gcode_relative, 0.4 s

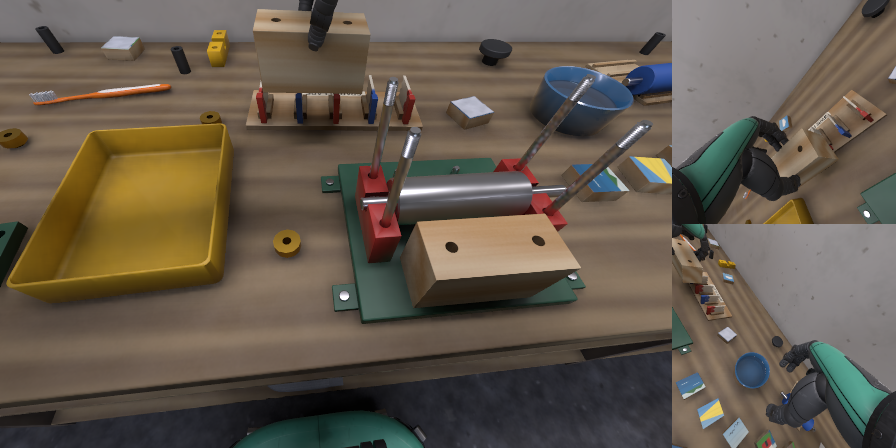R 502 -472 241, 0 0 -100, 91 42 0, 59, tips 15 10 124, 23 84 125, 6 84 126, -10 41 66, -21 39 59. L 548 -32 139, 2 27 -96, -100 5 0, 44, tips 16 -17 125, 24 -76 125, 6 -76 126, -10 -43 56, -22 -41 51. Base. Head -7 36. Camera 229 -11 247, 56 -10 -82, -11 -99 4

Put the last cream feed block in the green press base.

T1 G91 G1 X0.0 Y0.0 Z0.0 A0.0 B0.0 C0.0 S58.6
T2 G91 G1 X-63.4 Y-80.0 Z-0.1 A-0.1 B0.0 C2.0 S29.5
